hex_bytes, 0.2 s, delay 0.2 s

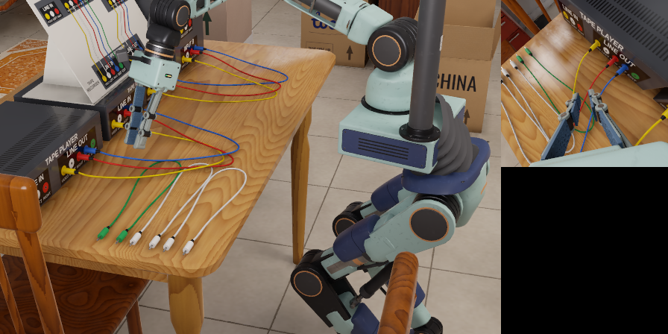R -259 725 1502, -29 91 -29, -70 0 71, 21. Base. Camera 1571, -1 47 88, 100 1 0

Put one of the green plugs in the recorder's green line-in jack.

A3969E90D8B080369AD8D800800800
